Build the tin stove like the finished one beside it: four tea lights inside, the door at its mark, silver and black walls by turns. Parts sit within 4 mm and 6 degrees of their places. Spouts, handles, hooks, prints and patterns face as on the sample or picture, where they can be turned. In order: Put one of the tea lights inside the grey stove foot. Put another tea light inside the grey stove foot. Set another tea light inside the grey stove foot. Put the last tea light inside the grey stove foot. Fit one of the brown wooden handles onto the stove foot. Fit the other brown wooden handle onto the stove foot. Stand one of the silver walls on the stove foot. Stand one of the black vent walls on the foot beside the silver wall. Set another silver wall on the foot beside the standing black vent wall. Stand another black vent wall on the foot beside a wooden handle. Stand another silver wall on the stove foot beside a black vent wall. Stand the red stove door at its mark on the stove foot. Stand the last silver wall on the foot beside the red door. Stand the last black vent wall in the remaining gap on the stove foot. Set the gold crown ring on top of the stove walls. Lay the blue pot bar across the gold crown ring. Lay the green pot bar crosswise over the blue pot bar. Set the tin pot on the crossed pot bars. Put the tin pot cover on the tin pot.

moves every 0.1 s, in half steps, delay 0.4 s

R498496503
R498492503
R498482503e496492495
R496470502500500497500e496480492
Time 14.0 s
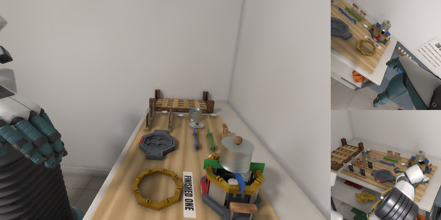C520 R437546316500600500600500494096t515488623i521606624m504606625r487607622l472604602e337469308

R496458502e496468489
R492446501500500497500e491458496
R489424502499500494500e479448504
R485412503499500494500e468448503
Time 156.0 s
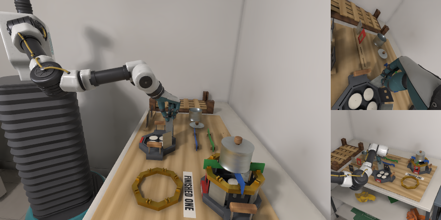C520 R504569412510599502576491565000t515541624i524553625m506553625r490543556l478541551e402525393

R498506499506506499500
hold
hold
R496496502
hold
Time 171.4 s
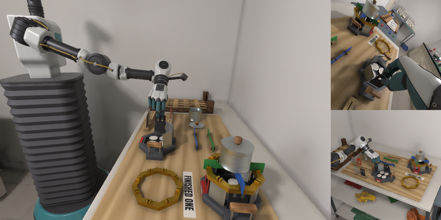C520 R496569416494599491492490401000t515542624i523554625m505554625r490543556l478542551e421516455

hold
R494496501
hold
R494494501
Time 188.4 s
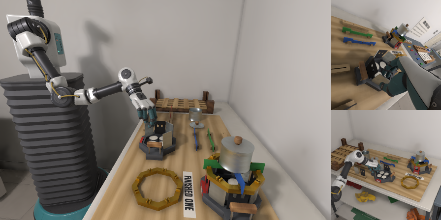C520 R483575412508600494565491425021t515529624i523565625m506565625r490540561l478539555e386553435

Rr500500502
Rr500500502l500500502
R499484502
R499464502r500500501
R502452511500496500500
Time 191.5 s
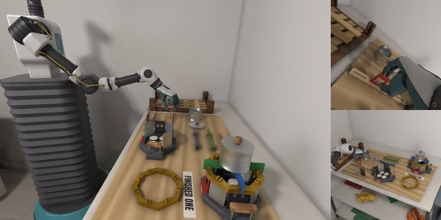C520 R508576467510600499599490491022t515528624i523565625m506565625r490540566l478539559e401543466

Rt500504500i500495500m500496500
Rt500504500i500495500m500496500
Rt500504500i500495500m500496500
Rt500504500i500495500m500495500
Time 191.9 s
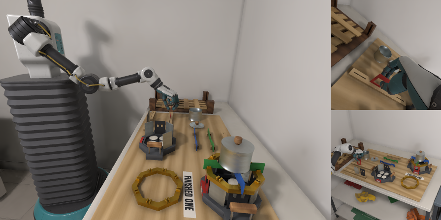C520 R509576468510600499599490491010t515534624i523559625m506559625r490540566l478539559e401543466

Rt500504500m500495500
Rt500504498i499497498m500499499
R497496500t501512495i498494497m500497497r500501498l501500498
R497492500t502519492i498491496m499494496r500500497
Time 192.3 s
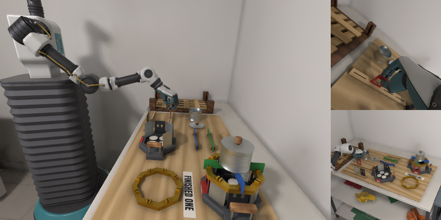C520 R509576468510600499599490491001t515538624i524553626m506554625r490540566l478539559e401543466

R497486500m499493496r500500497l501501497
R499480502i497490496r500500497
R498474503r500500497l501500498
R498454503r500500497l500500498
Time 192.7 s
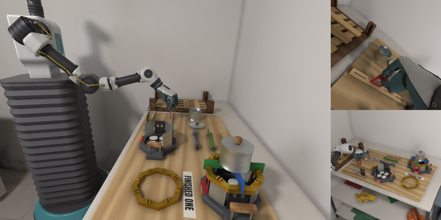C520 R509576468510600499599490491000t515540624i524552625m506553624r490540565l479539558e401543466

R496432502r500500497l500500498
R495408496
R493398490r500501497l500501498
R481404465499500502500
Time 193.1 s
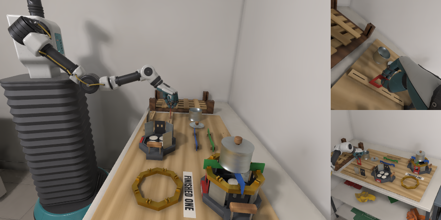C520 R509573468510600500599490491000t515540623i523552626m506553624r490540561l479540555e401542466

R469424439
R457454414497500500500r499501499l500501499
R451480402497500500500
R449494398497500500500
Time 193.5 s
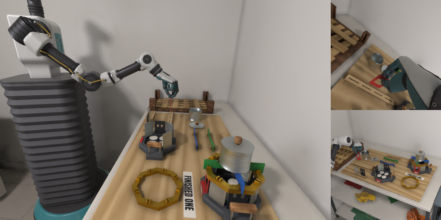C520 R508556466510599499599490491000t515540623i523552626m506553624r490541558l479541553e404540466

R449496398497500500500i498489495r500501499l500500499
R449496401496500502500
R448496400
R451496400497500500500
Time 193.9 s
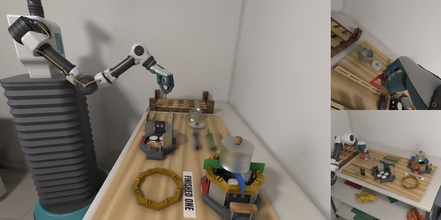C520 R500549449510599498599490491000t515540623i523552626m506553624r490542557l478542552e403542455

R450496397
R450496397497500500500
R449500401
R456524419497500500500
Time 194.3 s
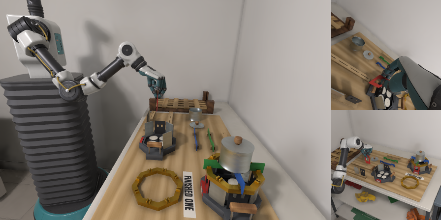C520 R491549429509600496599491491000t515540624i523551625m506553624r490542556l478542551e396546435

R467550437
R481572465
R492578487
R499570502
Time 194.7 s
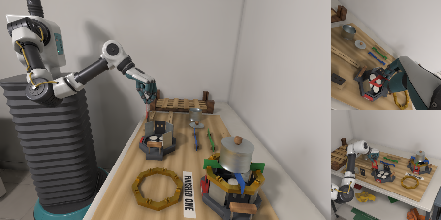C520 R481549409509599494599490492000t515540624i523551625m506553624r490542556l478542551e383541407

R500552503
R500528503
hold
hold
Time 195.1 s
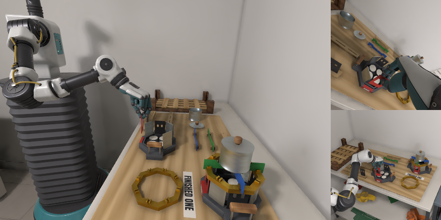C520 R478565403509599494599491492000t515540624i523551625m506553624r490542556l478542551e372540399

hold
hold
hold
hold
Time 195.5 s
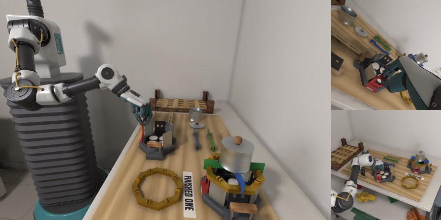C520 R478569403509599494599491492000t515540624i523551625m506553624r490542556l478542551e371542401

hold
R498498503501502498500
R498502503500506497500
R498504503501508496500
R499504502501506496500
R497500500500504497500
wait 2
